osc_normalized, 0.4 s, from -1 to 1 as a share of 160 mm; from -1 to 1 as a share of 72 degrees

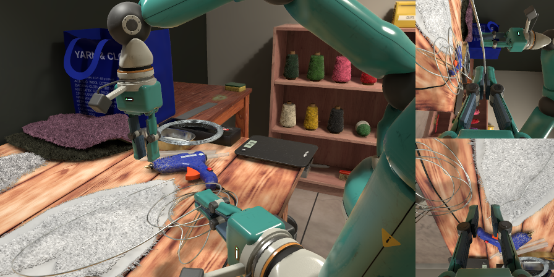R 592 -162 179, -4 3 -100, 85 -53 -4, 20. L 487 30 179, 47 -88 0, 0 0 100, 1. Camera 504 452 446, -5 -93 -37, -100 6 -2

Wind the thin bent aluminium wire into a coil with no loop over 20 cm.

[-0.211, 0.108, 0.027, 0.048, 0.088, -0.567, 0.59, 0.000, 0.000, 0.000, 0.000, 0.000, 0.000, 1.00]
